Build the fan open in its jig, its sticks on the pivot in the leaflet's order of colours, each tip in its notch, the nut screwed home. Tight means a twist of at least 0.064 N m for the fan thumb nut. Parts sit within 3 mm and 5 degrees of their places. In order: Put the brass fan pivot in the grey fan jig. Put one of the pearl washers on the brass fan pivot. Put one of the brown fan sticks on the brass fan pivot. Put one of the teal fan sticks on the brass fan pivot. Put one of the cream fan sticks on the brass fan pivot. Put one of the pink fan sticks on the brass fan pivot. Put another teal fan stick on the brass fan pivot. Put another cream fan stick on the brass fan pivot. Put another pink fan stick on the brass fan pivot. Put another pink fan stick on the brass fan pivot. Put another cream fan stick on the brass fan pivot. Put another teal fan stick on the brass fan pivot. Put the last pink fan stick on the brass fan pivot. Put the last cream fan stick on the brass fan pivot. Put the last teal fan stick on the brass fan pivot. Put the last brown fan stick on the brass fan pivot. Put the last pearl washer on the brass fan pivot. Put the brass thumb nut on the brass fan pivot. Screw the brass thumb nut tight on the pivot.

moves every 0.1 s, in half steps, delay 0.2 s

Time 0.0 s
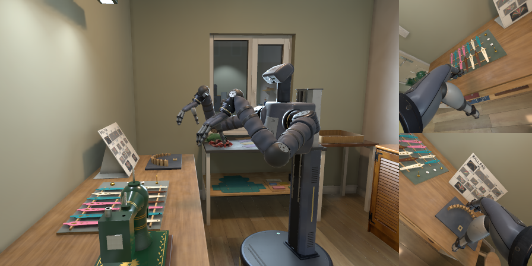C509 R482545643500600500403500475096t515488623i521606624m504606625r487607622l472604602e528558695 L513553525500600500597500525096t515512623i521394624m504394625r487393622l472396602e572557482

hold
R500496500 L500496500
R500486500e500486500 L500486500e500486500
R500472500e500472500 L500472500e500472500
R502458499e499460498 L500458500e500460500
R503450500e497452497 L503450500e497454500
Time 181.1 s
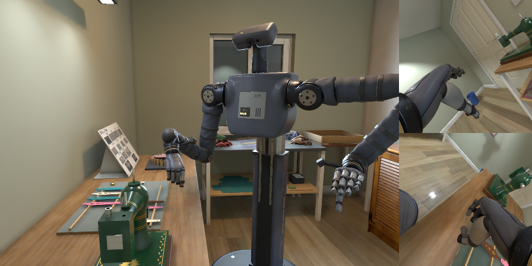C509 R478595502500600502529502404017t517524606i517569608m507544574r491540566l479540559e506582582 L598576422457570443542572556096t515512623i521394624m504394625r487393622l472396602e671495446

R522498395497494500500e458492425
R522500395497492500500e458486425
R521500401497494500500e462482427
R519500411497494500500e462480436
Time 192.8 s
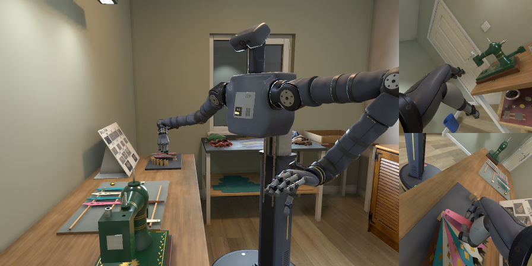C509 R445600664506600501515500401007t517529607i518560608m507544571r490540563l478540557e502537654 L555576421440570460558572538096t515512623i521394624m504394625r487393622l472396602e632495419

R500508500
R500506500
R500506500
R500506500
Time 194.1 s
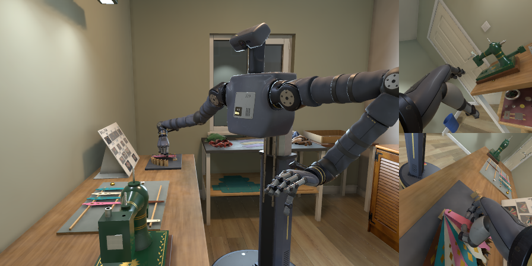C509 R445604663506600501515500401007t517529607i518560608m507544571r490540563l478540557e501538653 L555576421440570460558572538096t515512623i521394624m504394625r487393622l472396602e632495419

hold
hold
Ri500498499m500500499
Rt500501500i500499500
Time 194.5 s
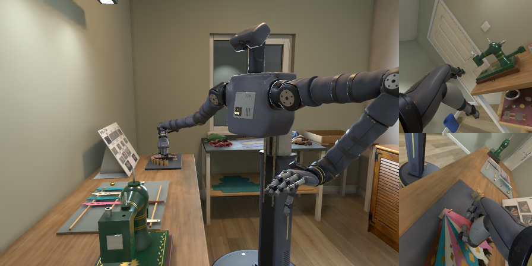C509 R445605663506600501515500401007t517529607i518560608m507544571r490540563l478540557e500538652 L556576421440570460558572538096t515512623i521394624m504394625r487393622l472396602e632495419

Rt500499500i500501500m500500501
Rt500497501i500502500m500500501
Rt500496501i500504500
Rt499495500i499505500
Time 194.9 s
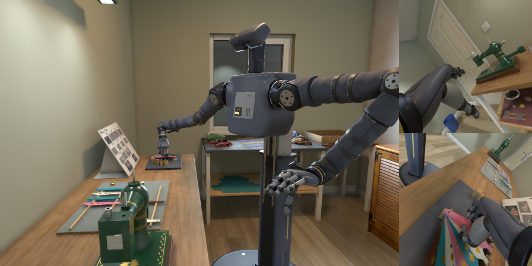C509 R445605663506600501515500401008t517529607i518561609m507544571r490540563l478540557e501538652 L555576421440570460558572538096t515512623i521394624m504394625r487393622l472396602e632495419

Rt499492499i499509499m500500501r500500501l500500501
Rt499491499m500500502r500500502
Rt500496500l500500502
Rt500502500m500500502r500500502
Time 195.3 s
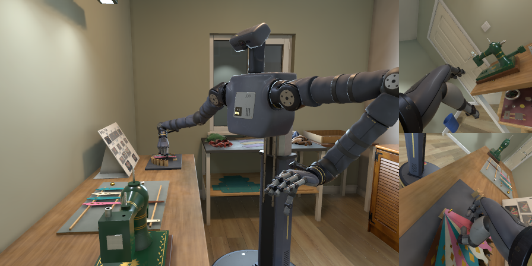C509 R445605663506600501515500401019t517522606i517569608m507544572r490540563l478540558e501538652 L555576421440570460558572538096t515512623i521394624m504394625r487393622l472396602e632495419

hold
hold
R500498500
R500490500
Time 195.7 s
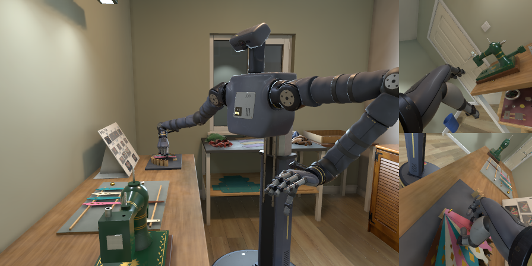C509 R445605663506600501515500401020t516522606i517572608m507544574r490540566l478540559e501538652 L555576421440570460558572538096t515512623i521394624m504394625r487393622l472396602e632495419

R499476498
R501456492e514482517
R502446477
R501462442
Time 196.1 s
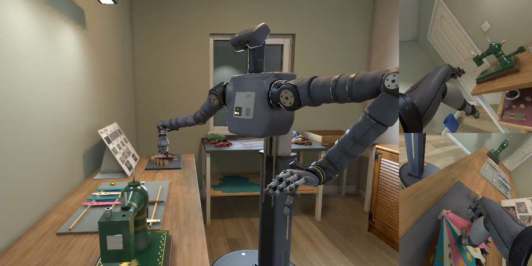C509 R445602663506600501515500401020t516522606i517572608m507544574r490540566l478540559e501538653 L555576421440570460558572538096t515512623i521394624m504394625r487393622l472396602e632495419

R499486409
R498498395500502500500
R498500392
R500500391
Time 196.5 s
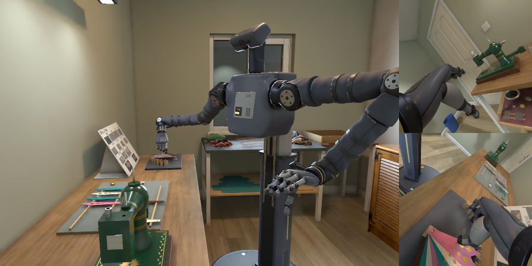C509 R445595649506600502515501401020t516522606i517572608m507544574r490540566l478540559e508538655 L556576421440570460558572538096t515512623i521394624m504394625r487393622l472396602e632495419

R500502391498502501500
R498502392e503520487
R498500392498502501500e495516488
R498500392e490518485
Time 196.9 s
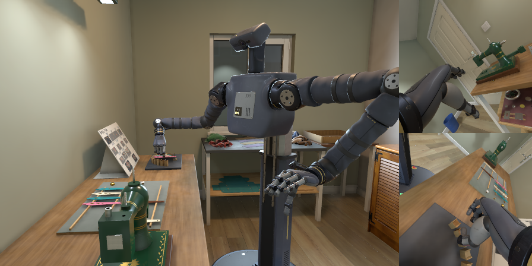C509 R444595625506600502514501401020t516522606i517572608m507544574r490540566l478540559e512544652 L556576421440570460558572539096t515512623i521394624m504394625r487393622l472396602e632495419

R498502392497502503500e486520483
R497502390
R498502392498502501500
R498500392498502501500
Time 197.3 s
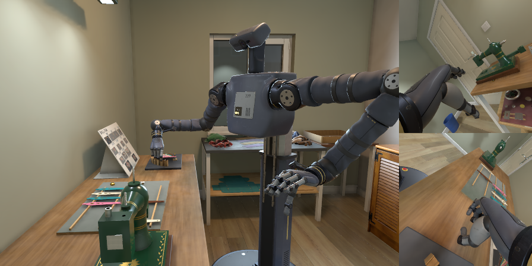C509 R444595602505600502513501401020t516522606i517572608m507544574r490540566l478540559e510548650 L555576421440570460558572538096t515512623i521394624m504394625r487393622l472396602e632495419

R497500390498502501500
R497500390498502501500
R498500392498502501500
R498502392
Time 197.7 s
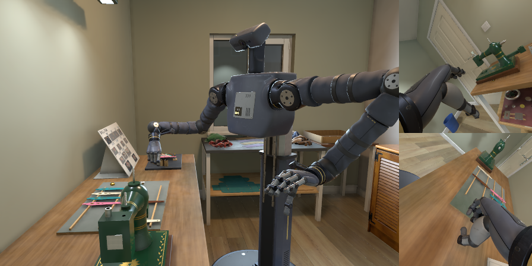C509 R444595579504600502512501401020t516522606i517572608m507544574r490540566l478540559e502551644 L555576421440570460558572539096t515512623i521394624m504394625r487393622l472396602e632495419

R498502392500502503500
R498500392e465536433
R498500392498502501500
R498500392498502501500
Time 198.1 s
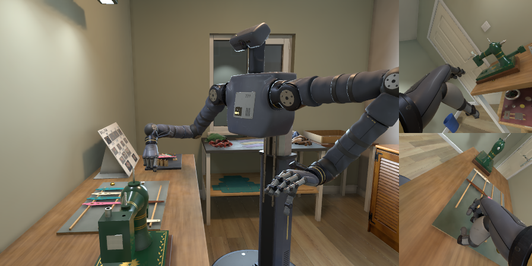C509 R444596555504600502510502401020t516522606i517572608m507544574r490540566l478540559e493557634 L555576421440570460558572538096t515512623i521394624m504394625r487393622l472396602e632495419

R498500392500502503500
R498500392
R499500393497502503500
R499500393
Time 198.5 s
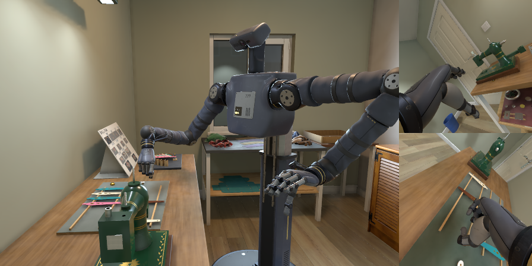C509 R443596532503600502509502400020t516522606i517572608m507544574r490540566l478540559e485564617 L555576421440570460558572538096t515512623i521394624m504394625r487393622l472396602e632495419

R499500393500502503500
R499498393
R499498393498502501500
R499500393498502501500
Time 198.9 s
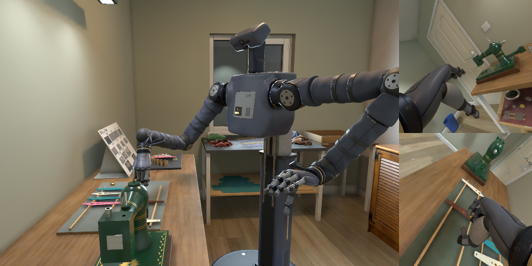C509 R443596508502600502508502400020t516522606i517572608m507544574r490540566l478540559e479567597 L555576421440570460558572538096t515512623i521394624m504394625r487393622l472396602e632495419

R499500393500502503500
R499500393
R501500392
R499500393498502501500e488464414
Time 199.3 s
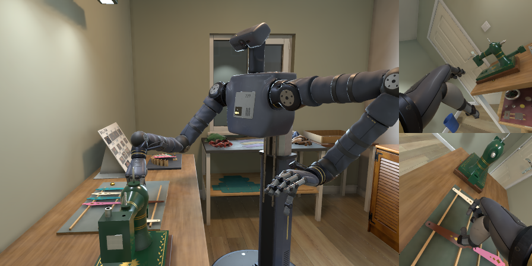C509 R443596485501600502507502400020t516522606i517572608m507544574r490540566l478540559e476565577 L555576421440570460558572539096t515512623i521394624m504394625r487393622l472396602e632495419

R500502398e490460417
R499518418500502503500
R498534439
R499536467
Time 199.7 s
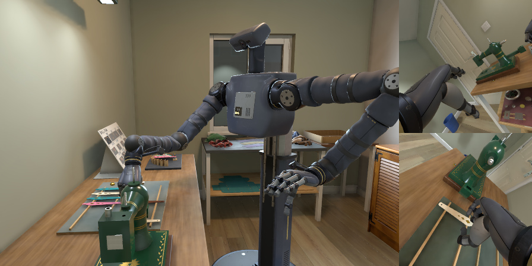C509 R443597462501600502506502400020t516522606i517572608m507544574r490540566l478540559e474558557 L555576421440570460558572539096t515512623i521394624m504394625r487393622l472396602e632495419

R499528490
R498516501l501499500
R500506503
hold
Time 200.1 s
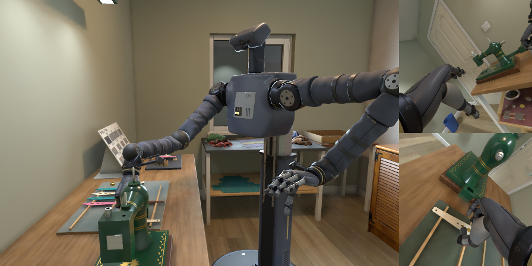C509 R442603456500600502506502400020t516522606i517572608m507544574r490540566l478540559e476555548 L555576421440570460558572539096t515512623i521394624m504394625r487393622l472396602e632495419

hold
R498506501
R498516501
R501524502
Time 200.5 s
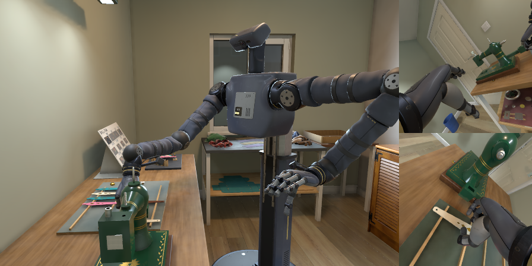C509 R442604456500600502506502400020t516522606i517572608m507544574r490540566l479539559e476555548 L556576421440570460558572539096t515512623i521394624m504394625r487393622l472396602e632495419

R501528502
R501526502
R498520501498502501500
R500510500
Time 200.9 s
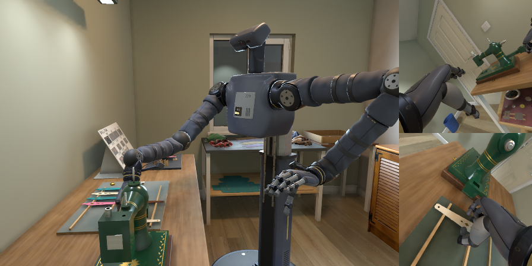C509 R442609456500600502505502400020t516522606i517572608m507544574r490540566l479539559e477556547 L555576421440570460558572539096t515512623i521394624m504394625r487393622l472396602e632495419

R500502500500500500500
hold
hold
Rt501504500i500496500
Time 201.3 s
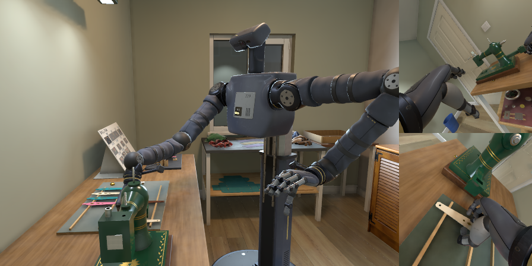C509 R442611456500600502505502400020t516522606i517572608m507544574r490540566l479539559e478556547 L555576421440570460558572538096t515512623i521394624m504394625r487393622l472396602e632495419

Rt501505500i500495500
Ri501495500
Ri500495500
Rt500501500i500495500
Rt500502500i500495500
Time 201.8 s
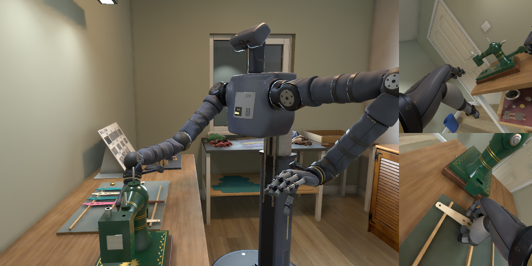C509 R442611456500600502505502400013t517527606i517567608m507544574r490540566l479539559e478556547 L555576421440570460558572538096t515512623i521394624m504394625r487393622l472396602e632495419

Rt500503500i500495500
Rt500500499i500499499
Rt500500499m500500498r500500499l500501499
Rm500500497r500501498l500501498
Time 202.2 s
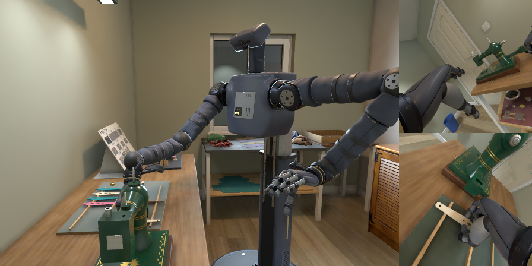C509 R442611456500600502505502400010t517528607i518562608m507544574r490540566l479539559e478556547 L556576421440570460558572538096t515512623i521394624m504394625r487393622l472396602e632495419

Rt500501500i500498500
Rr500500498
hold
R500490500
